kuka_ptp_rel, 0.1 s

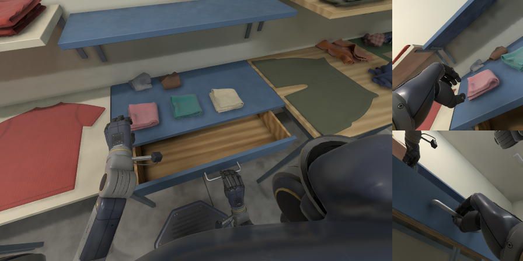R joints -6 -32 0 55 5 100 -3, 254 -199 707, 100 0 -8, 8 1 100, 0, tips 15 43 122, 22 52 125, 5 49 123, -12 54 121, -28 59 110. L joints -71 -16 39 127 -39 -50 45, 470 117 901, 67 0 -74, -74 1 -67, 30, tips 15 -24 124, 21 -70 125, 4 -69 125, -12 -70 121, -27 -71 109. Torso joints 502. Base. Head -18 56. Camera 99 -23 1351, 53 -17 -83, -31 -95 0

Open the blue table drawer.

R: PTP_REL {A1 0.04, A2 -0.23, A3 -0.07, A4 -0.09, A5 0.00, A6 0.32, A7 -0.01}
L: GRIP(30.2)
